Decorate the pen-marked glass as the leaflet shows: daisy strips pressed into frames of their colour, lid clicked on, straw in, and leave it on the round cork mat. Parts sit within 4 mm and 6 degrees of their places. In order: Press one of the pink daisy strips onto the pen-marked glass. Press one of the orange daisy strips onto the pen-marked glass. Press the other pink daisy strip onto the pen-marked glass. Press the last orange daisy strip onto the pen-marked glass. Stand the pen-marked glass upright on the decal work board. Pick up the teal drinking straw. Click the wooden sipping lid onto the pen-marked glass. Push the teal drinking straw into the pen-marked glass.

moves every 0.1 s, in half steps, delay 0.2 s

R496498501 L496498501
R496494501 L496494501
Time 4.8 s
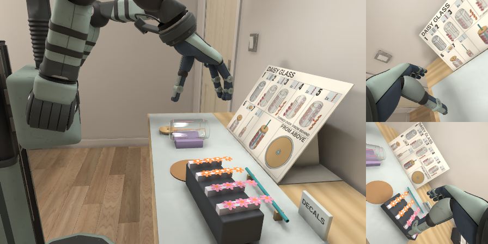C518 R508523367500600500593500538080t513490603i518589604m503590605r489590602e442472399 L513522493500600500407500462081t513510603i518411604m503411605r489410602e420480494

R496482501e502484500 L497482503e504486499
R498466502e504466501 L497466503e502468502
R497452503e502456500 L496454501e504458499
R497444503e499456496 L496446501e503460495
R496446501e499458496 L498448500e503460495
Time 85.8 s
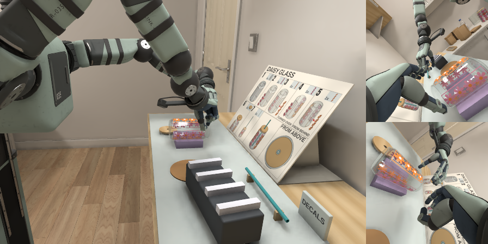C518 R522560424526596507546481587003t514528590i515551591m505536562r492534556e467466367 L519558455489587452482545587081t512510603i517411604m503411606r490411602e459510502

R528514460502536508500 L491494480526510523500
R528514460502536510500 L491496480526508523500
R529516459502536510500 L491498482526508523500
R529516459502536510500 L490502483526510521500
R529516459502536508500 L490506483525510519500
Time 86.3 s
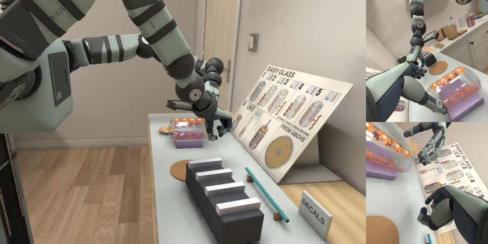C518 R529564413518598502574486566003t514528590i515551591m505536562r492534556e468467366 L517556451465591476483519597081t513511603i517411604m503411606r490410602e464506493

R528516460502536508500 L492502488517506512500
R527516459501536511500
R527514459501536511500
R527516459502536510500
R526516457502536508500
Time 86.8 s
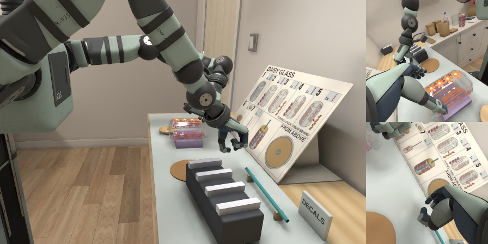C518 R537569402508600499593493537003t514528590i515551591m505536562r492534556e471471367 L515557449452587494488500599081t513511603i517411604m503411606r490410602e467507486

R524514458502534508500
R514508473501522506500
R502502490
hold
hold
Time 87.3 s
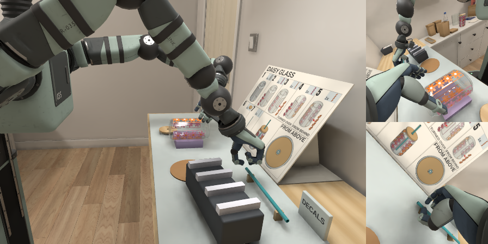C518 R544573391500600500600500508003t514528590i515551591m505536562r492534556e474475366 L515557449452588494488500599081t513511603i517411604m503411606r490410602e467507486

hold
hold
R498498501 L496500500
R499498503
L496500502
hold
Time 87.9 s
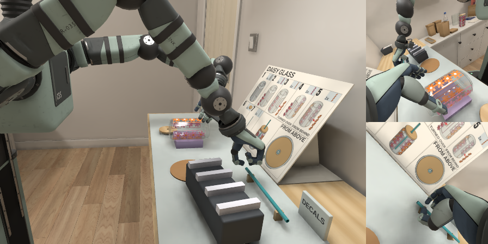C518 R544573392500600500600500507003t514528590i515551591m505536562r492534556e474475366 L515557449452588494488500599081t513511603i517411604m503411606r490410602e467507486

hold
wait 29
R504506498t500498500i499502500 L484516499500498500500
R508514498t500495500i499505500 L474532501500496500500
R508518498t500495500i499505500 L474534501500496500500
R506518499t500496500 L478530500500496500500
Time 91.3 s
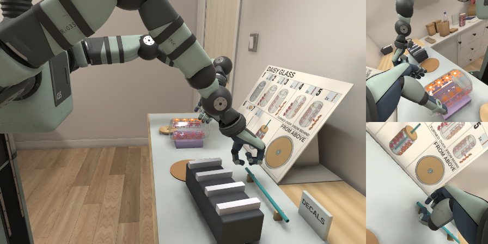C518 R544574392500600500600500507004t514527590i515551591m505536562r492534556e475476367 L514559449452588494487500599081t513511603i517411604m503411606r490410602e466507486

R504514498 L479528499
R499512498 L481526498
R497506499 L480524496
L483520497
L488512497
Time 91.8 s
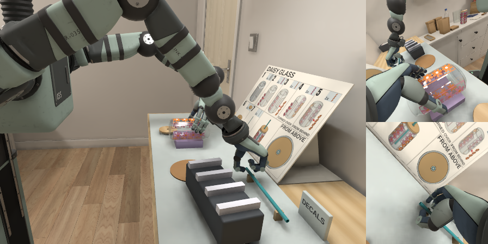C518 R546578392499600500600501507011t514522590i514556592m505537562r492534556e477480367 L509567449452588492484500599081t513511603i517411604m503411606r490410602e466504488

hold
L497498499
hold
Rt500501500i500499500 Lt500495501i500504501r500502500
Rt500504500i500496500 Lt500491501i500509501m500504499r500506500
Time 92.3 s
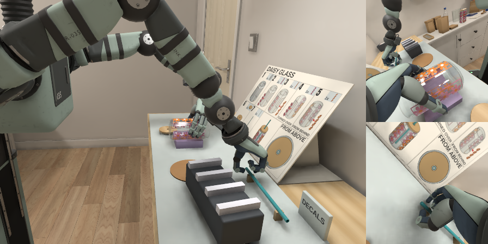C518 R546579392500600500600500507011t514522590i514556592m505537562r492534556e477480367 L508570449452588493485500599081t513511603i517411604m503411606r490410602e466503487

Rt500505500i500495500 Lt500491501i500509501m500507499r500509500
Ri500495500 Lt500494501i500502501m500510500r500510500
Ri500495500 Lt500498500i500503501m500501500r500506500
Ri500495500 Lt500493501i500507501r500501500
Rt500501500i501495500 Lt500488501i500510501m500500501r500502501
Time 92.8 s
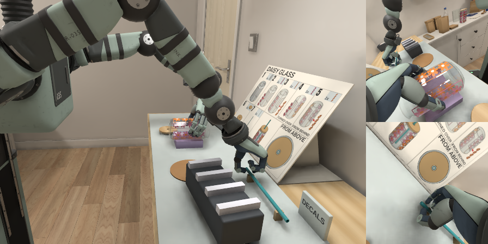C518 R546579392500600500600500507005t514526590i515552592m505537562r492534556e477480367 L508570449452588492485500599075t513504604i517416604m503417605r490418602e466504487

Rt500502500i501495500 Lt500485501i500510501m500502500
Rt500503500i501495499 Lt500485502
Rt500504500i500499500 Lt500485501m500503500r500502500
Rt500500499i500499499 Li500510501
Rt500502498i500497498r500500499
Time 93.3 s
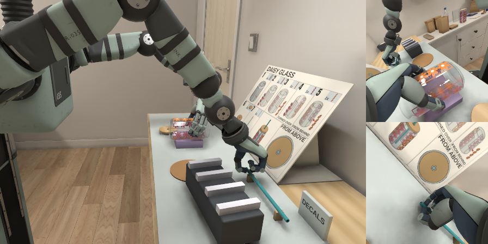C518 R546578392500600500600500507000t514528591i516546592m505537562r492534556e477480367 L508570449452588492485500599074t513503604i518417605m503417605r490418602e466504487

Rt501504497i501494496m500500497r500500497
Rt501506497i501493496
Ri501494497
Rm500500497r500500498
Rr500500498
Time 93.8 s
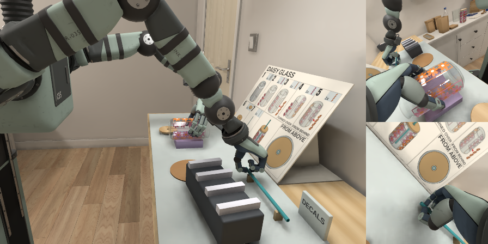C518 R546578392500600500600500507000t514529589i516545591m505537560r492534553e477480367 L508570449452588493485500599073t513503604i518417604m503417605r490418602e466503487

Ri501494497m500500497r500500498
Rm500500497r500500498
hold
R499488498m500500498r500500498 L496486497
R499476498502500499500 L496470495499500498500
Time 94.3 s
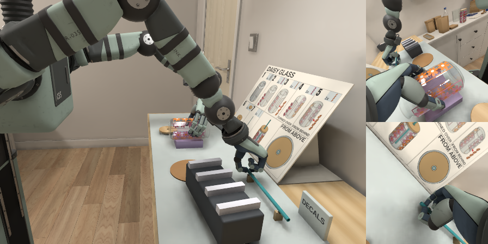C518 R546578392500600500600500507000t514530589i516544591m505537556r492534551e477480367 L508570449452588493485500599073t513503604i518417604m503417605r490418602e466503487

R501458497507500501500m500501498r500501498 L495454489498502492500
R503444496512500503500 L492448484497506484500
R506428490520500504500 L493448472498508477500
R508416489525498506500 L493452466495508471500
R509408487530496508500r500501499 L493460461495510467500
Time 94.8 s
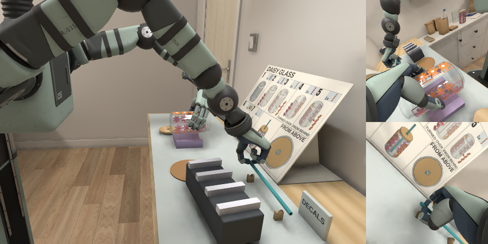C518 R547571392499600505600501507000t514530589i516544592m505537553r492535548e475476364 L507563447457590492487502599073t512503604i518417604m503417605r490418602e464496486

R506406484533496509500 L492470460494512465500
R501408484535498508500 L493482461494512465500
R497412484535498508500 L492490464494510463500t502486501
R491418482536498510500 L492494464494510463500
R486422480536496510500 L492494464496510464500
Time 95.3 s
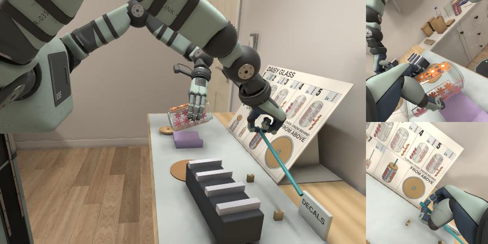C518 R548547389492594532599505511000t515530589i516544591m505538553r492536547e468468346 L507554437485599491498509600073t512503604i518417604m503417605r490418602e459478475

R482428480537496509500 L494494463496512464500
R477430480537498507500 L494496463494512463500
R474436479535498508500 L494496463494512463500
R470440479536496510500 L492498464494510465500
R465444477536496510500 L492500464494510465500t499486501
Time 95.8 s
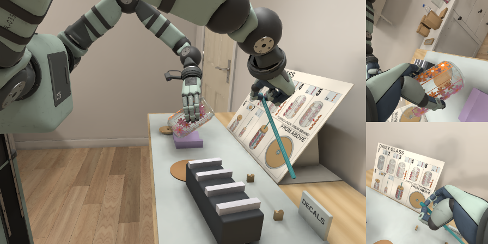C518 R544526384483578561598508516000t515530589i516544591m505538553r492536547e462469327 L507553427518597486512512599073t514503604i518417604m503417605r490418602e454469463

R460448477536498510500 L494502463494512463500e495494489
R457452479536498510500e473540438 L494504463494512463500e498498501
R456454477535496508500 L494506468494510463500e502504510
R452458474535496508500 L494508468494510463500e507508506
R449460476536496510500 L494510465494512463500e514514496
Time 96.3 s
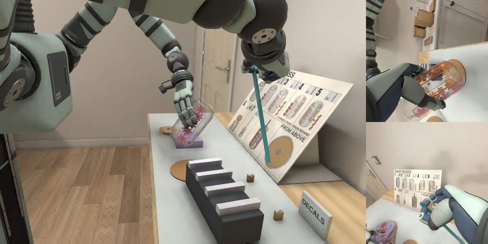C518 R535511378476552582597510522000t515530589i516544591m505538553r492536547e454477310 L507554416548585478526511596073t514503604i518417604m503417605r490418602e451466458

R446464475537496509500 L494512465496512464500e516520488
R445468473537496509500 L494512465496512464500
R442472472536498510500 L496514469495510467500t498486501r501503500e522528500
R444474476533498509500 L496518473495508471500e527534514
R460482486522498505500 L496524482497506479500e527536516
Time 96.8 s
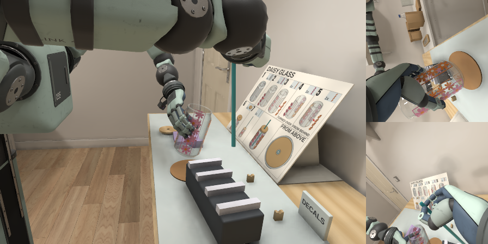C518 R521500371469520593595509529000t515530589i516544591m505538553r492536547e443490295 L507556406570564468538504592073t514503604i518417604m503417605r490418602e454469457

R482492495510498502500 L497528488498504486500e527538505
L497520495498502492500
L497508499
hold
hold
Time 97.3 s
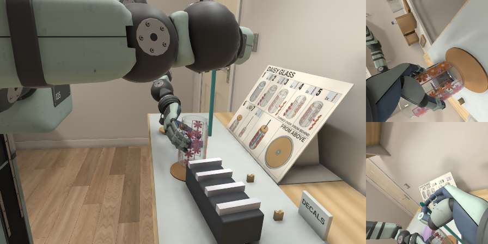C518 R514497367468502595594508532000t515530589i516544591m505538553r492536547e437501289 L508562401579550463543499590073t513503604i518417605m503418605r491419602e460477459

R495498503
hold
L499498503
L500498504
hold
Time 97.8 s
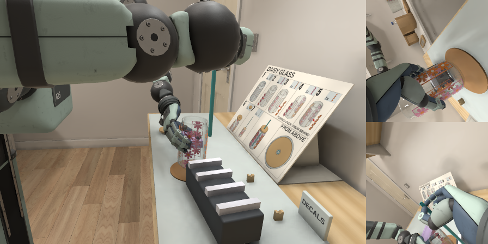C518 R514497367467503595594508532000t515530589i516544591m505538553r492536547e437501289 L507563401579550463543499590073t513503604i518417605m503418605r491419602e460477459

hold
hold
L495504504498500496500
L495512504495500494500
L495514504
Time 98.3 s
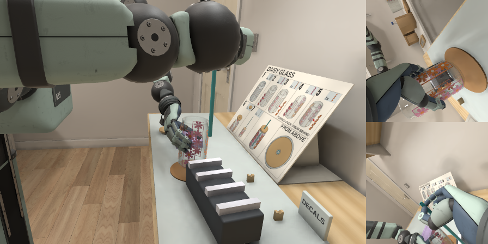C518 R514497367467503594594508532000t515530589i516544591m505538553r492536547e437501289 L508563401579549463543499590073t513503604i518417605m503418605r491419602e460478459

L497510504
L496506502
L496506500
hold
hold
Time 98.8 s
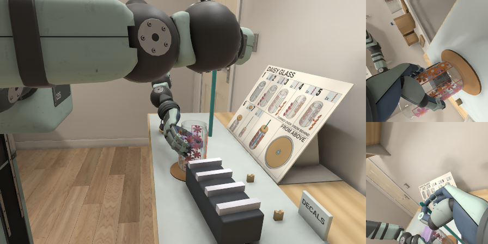C518 R514497367467503595594508532000t515530589i516544591m505538553r492536547e437501289 L507566401580547462543500590073t513503604i518417605m503418605r491419602e462482460

hold
L498500501t499489501i499507501m501501500r500502501
Lt500496500i500502500r500501500
Lt500501500i500499500m500499500r500499500
hold
Lt500501500i500499500m499499500r500499500
Lt500501500i500499500m500498500r500499500
Lt500502500i500497500m500496500r500497500
Lt500506499i500495500m500494500r500493500
Li500495500r500493500
